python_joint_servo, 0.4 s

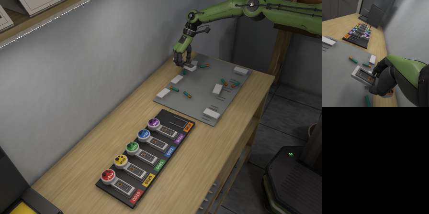R joints -54 92 31 59 99, 283 -747 105, -1 7 -100, 100 -8 -2, 29, tips 15 23 124, 24 66 126, 7 67 125, -10 43 56. Torso joints 626. Base. Camera 1153 16 918, -48 -53 -70, -71 71 -5
arm.servo_j([-0.938, 1.613, 0.549, 1.027, 1.723])
arm.gripper.move(0.029)
arm.move_thumb(0.015, 0.023, 0.124)
arm.move_index(0.024, 0.066, 0.126)
arm.move_middle(0.007, 0.067, 0.125)
arm.move_ring(-0.010, 0.043, 0.056)
torso.move(0.626)
base.move(0.000, 0.000, 0.000)

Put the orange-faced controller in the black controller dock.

arm.servo_j([-0.940, 1.617, 0.552, 1.023, 1.725])
arm.gripper.move(0.014)
arm.move_thumb(0.018, 0.046, 0.118)
arm.move_index(0.023, 0.054, 0.122)
arm.move_middle(0.006, 0.057, 0.122)
base.move(0.027, 0.003, 0.209)
